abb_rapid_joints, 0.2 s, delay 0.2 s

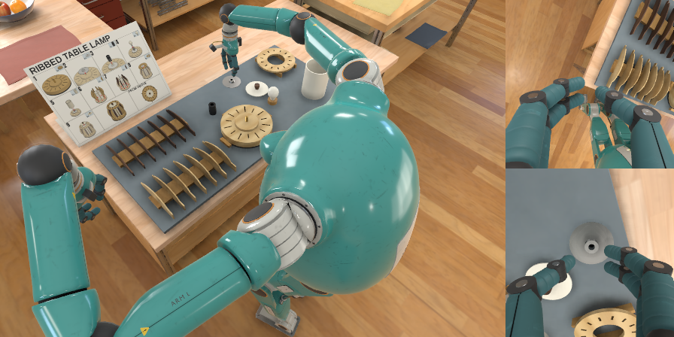R joints 77 60 -71 47 93 -80 37, 579 -456 85, 0 1 -100, 83 -56 0, 35, tips 0 -27 145, 12 26 146, -12 26 146. L joints 53 87 -17 112 -80 93 -42, 427 335 296, 21 -19 -96, 10 -97 22, 12, tips 0 15 146, 12 -14 147, -12 -14 147. Torso joints 474. Base. Camera -58 484 953, 28 -51 -81, -86 -51 2
T_ROB_R: MoveAbsJ [77.3,60.1,-70.9,47.0,93.2,-80.0,37.0], vmax, fine, tool0;
T_ROB_R: g_MoveTo 35.2;
T_ROB_R: Set_thumb [0.0,-26.7,145.5];
T_ROB_R: Set_index [11.5,25.7,146.4];
T_ROB_R: Set_middle [-11.5,25.7,146.4];
T_ROB_L: MoveAbsJ [52.8,86.7,-17.4,112.4,-79.6,93.3,-41.5], vmax, fine, tool0;
T_ROB_L: g_MoveTo 12.5;
T_ROB_L: Set_thumb [0.0,15.4,145.5];
T_ROB_L: Set_index [11.5,-14.2,146.6];
T_ROB_L: Set_middle [-11.5,-14.2,146.6];
Set_torso [474.2];
Set_base [0.0,0.0,0.0];

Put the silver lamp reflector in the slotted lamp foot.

T_ROB_R: MoveAbsJ [75.2,57.2,-70.7,43.3,92.3,-77.7,35.7], vmax, fine, tool0;
T_ROB_R: g_MoveTo 35.6;
T_ROB_R: Set_index [11.5,26.0,146.4];
T_ROB_R: Set_middle [-11.5,26.0,146.4];
T_ROB_L: g_MoveTo 12.2;
T_ROB_L: Set_thumb [0.0,15.2,145.3];
T_ROB_L: Set_index [11.5,-14.1,146.8];
T_ROB_L: Set_middle [-11.5,-14.1,146.8];
